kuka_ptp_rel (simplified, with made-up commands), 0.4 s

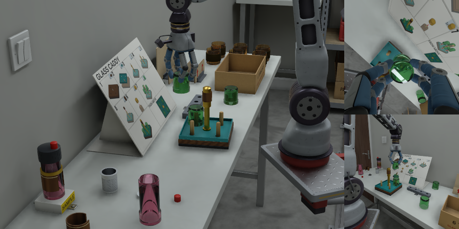R joints 29 1 111 0 68 45, 673 -200 1037, -1 0 -100, 27 -96 0, 33, tips 19 -24 146, 18 25 146, -18 27 146, -18 -26 146. Torso joints 291. Base. Camera 1241 1463 1672, -28 -87 -40, -95 31 -2

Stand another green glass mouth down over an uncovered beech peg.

PTP_REL {A1 -5.81, A2 -3.45, A3 7.80, A4 0.02, A5 -4.34, A6 5.79}
GRIP(18.4)
